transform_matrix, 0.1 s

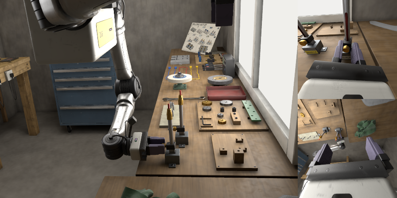R 424 -146 488, 0 0 -100, 0 -100 0, 94. L 243 -12 60, 100 -2 1, -2 -97 -23, 25. Camera 327 -931 555, -12 94 -33, 99 10 -7
right matrix: 1.000 -0.001 0.001 0.424 -0.001 -1.000 0.000 -0.146 0.001 0.000 -1.000 0.488; gripper: 0.094
left matrix: -0.014 -0.019 1.000 0.243 -0.230 -0.973 -0.021 -0.012 0.973 -0.230 0.010 0.060; gripper: 0.025

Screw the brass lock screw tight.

right matrix: 1.000 -0.001 0.001 0.424 -0.001 -1.000 0.000 -0.147 0.001 0.000 -1.000 0.488
left matrix: 0.003 -0.028 1.000 0.243 0.215 -0.976 -0.028 -0.014 0.977 0.215 0.003 0.059
